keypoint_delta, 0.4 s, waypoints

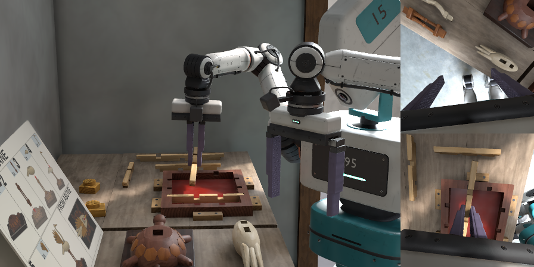R -18 486 1674, -4 100 5, 100 5 -3, 13. L 187 406 1138, 0 100 0, -67 0 74, 128. Base. Camera 1342, 0 24 97, 100 1 0

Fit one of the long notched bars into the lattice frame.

R557511456522501499497499502 L500500500 B500500500
